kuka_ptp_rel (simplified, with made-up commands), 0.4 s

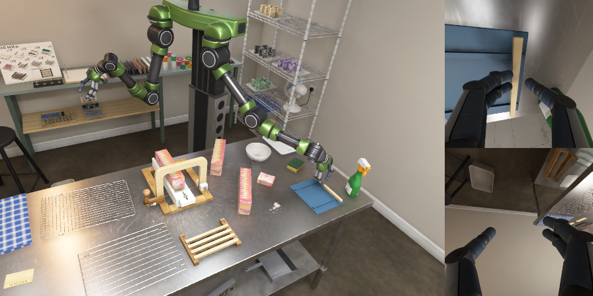R joints 5 10 136 -38 -101 -103, 548 -318 301, 64 0 -77, 0 100 0, 79, tips 0 -48 146, 12 48 147, -12 48 147. L joints 98 42 44 -49 -59 -101, -107 900 52, -17 19 -97, -91 34 22, 20, tips 0 19 145, 12 -18 146, -12 -18 147. Torso joints 729. Base. Camera 1222 1229 1078, -64 -51 -58, -66 74 8

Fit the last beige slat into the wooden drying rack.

R: GRIP(79.0)
L: PTP_REL {A1 -0.16, A2 1.05, A3 -5.04, A4 -2.13, A5 2.01, A6 4.09}
L: GRIP(19.3)
